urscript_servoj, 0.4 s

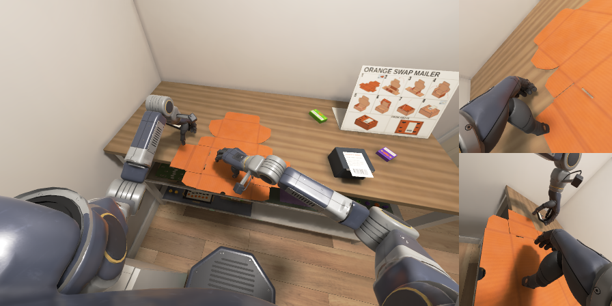R joints 29 48 -92 95 37 -37 13, 451 101 44, 17 27 -95, 49 81 32, 80, tips 15 0 124, 21 94 125, 4 94 125, -13 95 122, -28 95 107. L joints 40 45 -40 76 32 -82 -5, 576 305 57, -15 2 -99, -98 13 15, 80, tips 15 1 125, 21 -94 126, 4 -94 125, -12 -95 121, -28 -96 107. Torso joints 562. Base. Head 12 53. Camera 101 16 615, 59 12 -80, 20 -98 0
servoj([0.5045, 0.8330, -1.6056, 1.6532, 0.6488, -0.6386, 0.2208]) # right
rq_move(44) # right
set_thumb([0.015, 0.000, 0.124]) # right
set_index([0.021, 0.094, 0.125]) # right
set_middle([0.004, 0.094, 0.125]) # right
set_ring([-0.013, 0.095, 0.122]) # right
set_little([-0.028, 0.095, 0.107]) # right
servoj([0.7005, 0.7787, -0.7026, 1.3251, 0.5531, -1.4359, -0.0934]) # left
rq_move(42) # left
set_thumb([0.015, 0.001, 0.125]) # left
set_index([0.021, -0.094, 0.126]) # left
set_middle([0.004, -0.094, 0.125]) # left
set_ring([-0.012, -0.095, 0.121]) # left
set_little([-0.028, -0.096, 0.107]) # left
set_torso([0.562])
set_base([0.000, 0.000, 0.0000])
set_head([0.2022, 0.9211])

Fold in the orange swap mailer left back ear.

servoj([0.4965, 0.8412, -1.6034, 1.6358, 0.6643, -0.6296, 0.2140]) # right
set_little([-0.028, 0.097, 0.106]) # right
servoj([0.6909, 0.7872, -0.7016, 1.3023, 0.5556, -1.4264, -0.0956]) # left
rq_move(43) # left
set_thumb([0.015, 0.000, 0.124]) # left
set_index([0.022, -0.094, 0.125]) # left
set_little([-0.027, -0.096, 0.106]) # left
set_base([-0.029, -0.001, 0.0009])
